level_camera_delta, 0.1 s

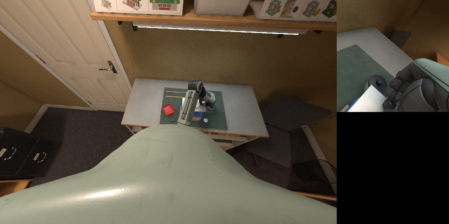R 279 736 471, 0 100 2, 100 0 3, 25, tips 19 34 149, 30 79 150, 8 78 150, -14 48 80. Camera 915, 0 88 47, 100 0 0

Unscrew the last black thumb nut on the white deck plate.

R500500501498533500490t500506500i500495500m500495500r500500499
